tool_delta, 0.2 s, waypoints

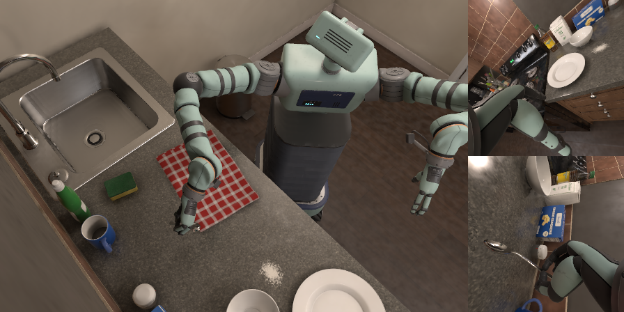R -150 1030 384, -61 79 -6, 8 -2 -100, 0, tips 15 29 90, 16 44 92, 5 37 56. L 520 935 440, 0 100 0, 22 0 97, 81, tips 13 10 103, 18 -89 104, 3 -89 105. Camera 1159, 2 86 51, 100 -2 0

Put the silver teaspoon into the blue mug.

R455500503500485500500t500502499i500498499m500500501 L500500500
